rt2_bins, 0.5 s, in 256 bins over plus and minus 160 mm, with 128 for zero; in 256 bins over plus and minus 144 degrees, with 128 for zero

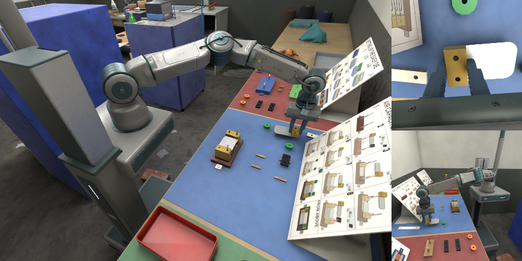R 346 -612 38, 0 -1 -100, -5 100 -1, 28. Base. Camera -372 -514 588, 67 35 -66, 42 -90 -5

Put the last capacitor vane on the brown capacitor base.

0 89 193 163 129 129 156 221 128 128 128
